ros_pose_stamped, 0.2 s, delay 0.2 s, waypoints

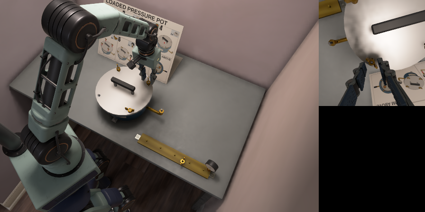R 480 117 163, 0 0 -100, -40 92 0, 32. Camera 124 -408 1072, 30 37 -88, 78 -62 0
pose: {position: {x: 0.4798, y: 0.1169, z: 0.1631}, orientation: {x: -0.204, y: 0.979, z: 0.001, w: 0.001}}
gripper: {position: 0.0320}

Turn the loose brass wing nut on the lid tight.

pose: {position: {x: 0.4793, y: 0.1172, z: 0.1497}, orientation: {x: -0.205, y: 0.979, z: 0.001, w: 0.000}}
